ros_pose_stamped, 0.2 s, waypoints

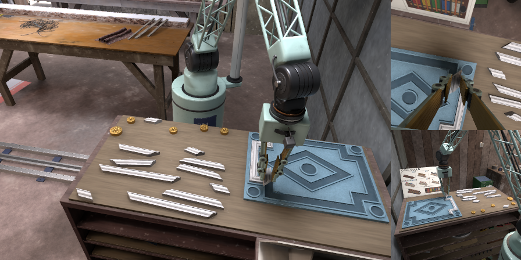R 742 19 96, -2 -1 -100, -40 -92 2, 24. Base. Camera 1277 -379 786, -74 21 -64, 26 96 1
pose: {position: {x: 0.7424, y: 0.0189, z: 0.0959}, orientation: {x: 0.979, y: -0.205, z: -0.009, w: 0.007}}
gripper: {position: 0.0239}
base: {forward: 0.0000, left: 0.0000, turn_left: 0.000}

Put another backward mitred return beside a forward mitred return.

pose: {position: {x: 0.7568, y: 0.0266, z: 0.0797}, orientation: {x: 0.974, y: -0.225, z: 0.000, w: 0.000}}
gripper: {position: 0.0152}
base: {forward: -0.0001, left: -0.0002, turn_left: 0.000}
